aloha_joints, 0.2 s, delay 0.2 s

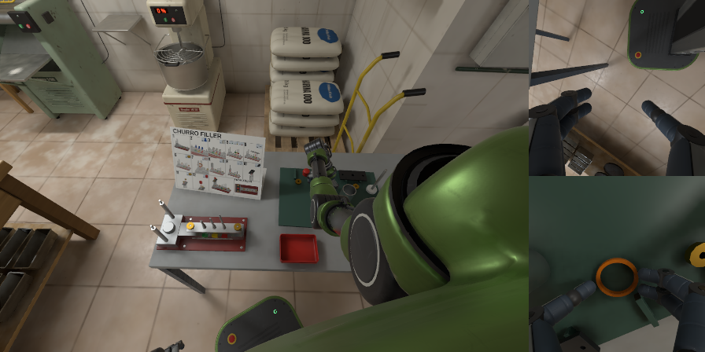R joints 32 27 53 -35 -99 -63, 475 -542 843, 0 0 -100, 86 52 0, 53, tips 0 -36 133, 12 34 134, -12 34 134. L joints -5 -51 133 0 -106 0, 139 215 893, 27 -2 -96, -96 7 -27, 70, tips 0 44 145, 12 -43 147, -12 -43 147. Torso joints 735. Base. Head -28 54. Camera 96 -36 1731, 51 -27 -81, -47 -88 0
[-0.081, -0.892, 2.322, 0.002, -1.851, 0.005, 0.55, 0.000, 0.044, 0.145, 0.012, -0.043, 0.147, -0.012, -0.043, 0.147, 0.558, 0.477, 0.928, -0.618, -1.734, -1.103, 0.42, 0.000, -0.036, 0.133, 0.012, 0.034, 0.134, -0.012, 0.034, 0.134, 0.735, 0.000, 0.000, 0.000, -0.487, 0.949]

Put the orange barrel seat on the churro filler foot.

[-0.083, -0.892, 2.322, 0.002, -1.851, 0.007, 0.56, 0.000, 0.044, 0.145, 0.012, -0.043, 0.147, -0.012, -0.043, 0.147, 0.559, 0.487, 0.885, -0.616, -1.706, -1.083, 0.25, 0.000, -0.027, 0.129, 0.012, 0.028, 0.132, -0.012, 0.028, 0.132, 0.735, 0.000, 0.000, 0.000, -0.487, 0.949]
